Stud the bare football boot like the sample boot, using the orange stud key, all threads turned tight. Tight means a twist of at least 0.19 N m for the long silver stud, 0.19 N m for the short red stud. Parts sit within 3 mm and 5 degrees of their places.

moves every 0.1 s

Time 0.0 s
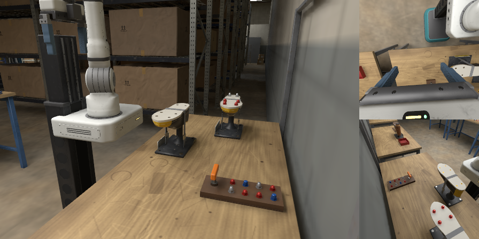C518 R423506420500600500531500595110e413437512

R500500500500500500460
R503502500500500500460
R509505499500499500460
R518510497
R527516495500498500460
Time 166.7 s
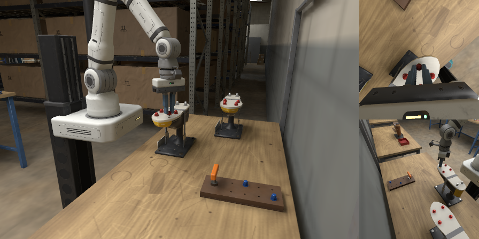C518 R491562461500600500411500454013e434440499

R500507500
R500504500
R500503500499504500500
R500502500499525500500
R500502500500546500500
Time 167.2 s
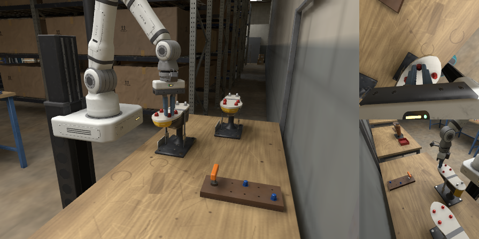C518 R491564462500600500403500476013e435440498

R500502500501557500500
R500502500501560500500
R500502500500560500500
R500502500500560500500
R500502500500560500500
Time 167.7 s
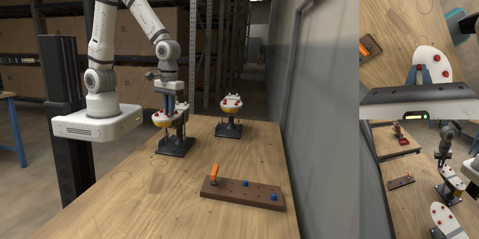C518 R491564461500600500434500575013e435440498

R500502500501559500500
R500502500501559500500
R500502500501560500500
R500502500500560500500
R500502500500560500500
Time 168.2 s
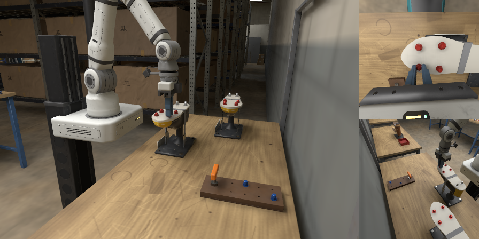C518 R491564461500600500536500593013e435440498

R500502500501560500500
R500502500501560500500
R500502500501560500500
R500502500500559500500
R500502500500559500500
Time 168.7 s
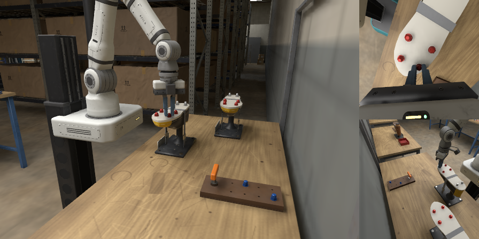C518 R491564461500600500599500512013e435440498

R500502500501560500500
R500502500501560500500
R500502500500560500500
R500502500500560500500
R500502500500560500500
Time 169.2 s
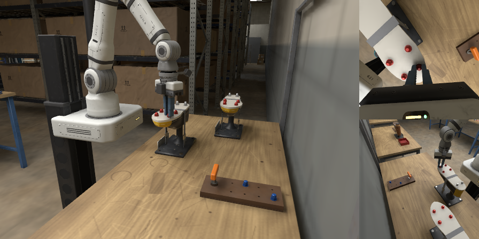C518 R491564461500600500556500417013e435440498

R500502500500560500500
R500502500500556500500
R500501500500535500500
R500501500500514500500
R500501500500503500500
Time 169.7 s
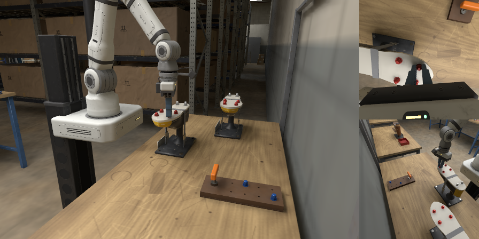C518 R491564461500600500495500400013e435440498

hold
R500501500500500500510
R500501500500500500509
hold
hold
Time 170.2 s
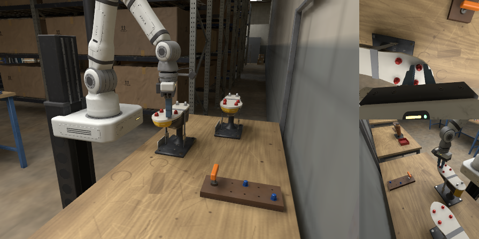C518 R491564461500600500495500400022e435440498

R500500500500496500500
R500500500500476500500
R500500500500454500500
R500500500500443500500
R500500500500441500500
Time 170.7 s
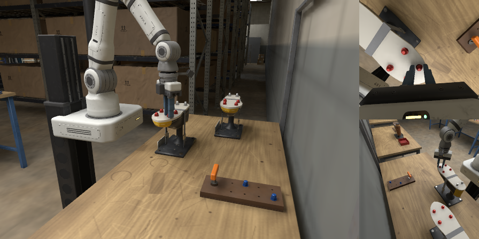C518 R491564461500600500558500419022e435440498

R500500500500441500500
R500499500500441500500
R500499500500441500500
R500500500500441500500
R500500500500441500500
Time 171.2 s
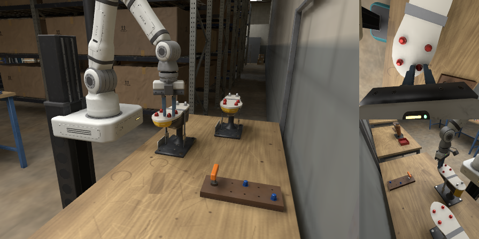C518 R491564461500600500599500514022e435440498

R500500500500441500500
R500500500500441500500
R500500500500441500500
R500500500500441500500
R500499500500441500500
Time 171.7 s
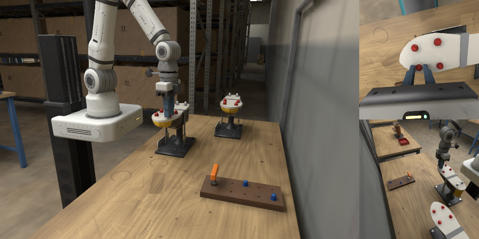C518 R491564461500600500533500594022e435440497

R500499500500441500500
R500500500500441500500
R500500500499441500500
R500500500499441500500
R500500500500441500500
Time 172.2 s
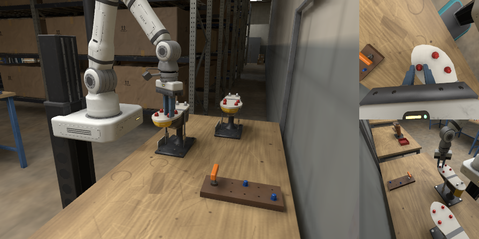C518 R491564461500600500440500580022e435440498

R500500500500441500500
R500500500500441500500
R500499501500441500500
R500499500500441500500
R500500500500445500478
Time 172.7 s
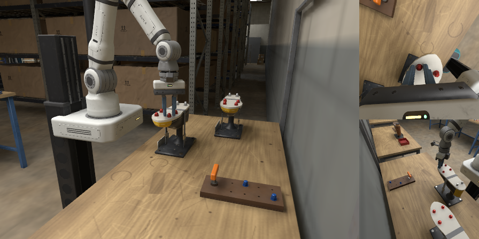C518 R491564461500600500404500473022e435440498

R500500500500466500500
R500500500500487500500
hold
hold
hold
R500500500500505500500
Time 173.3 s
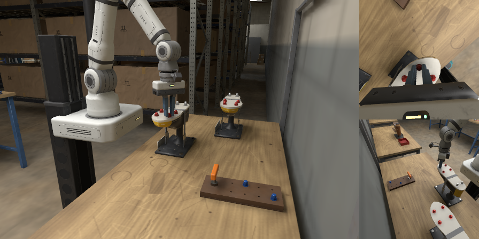C518 R491564461500600500411500454013e435440498

R500500500500525500500
R500500500500546500500
R500500500500556500500
R500500500500559500500
R500500500500559500500
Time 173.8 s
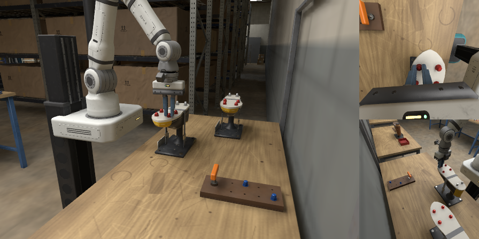C518 R491564461500600500405500530013e435440498

R500500500500559500500
R500500500500559500500
R500500500500559500500
R500500500500559500500
R500500500500559500500
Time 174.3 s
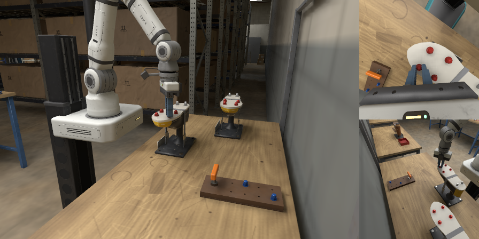C518 R491564461500600500482500598013e435440498

R500500500500559500500
R500500500500559500500
R500500500500559500500
R500500500500559499500
R500500501500559499500
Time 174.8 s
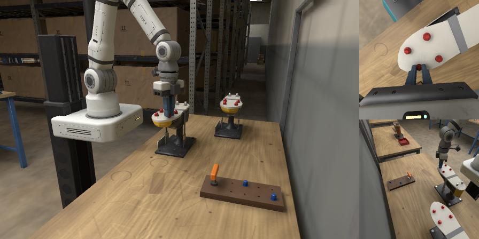C518 R491564461500600500579500561013e435440498

R500500501500559500500
R500500501501559500500
R500500501501559500500
R500500501500559500500
R500500501500559500500
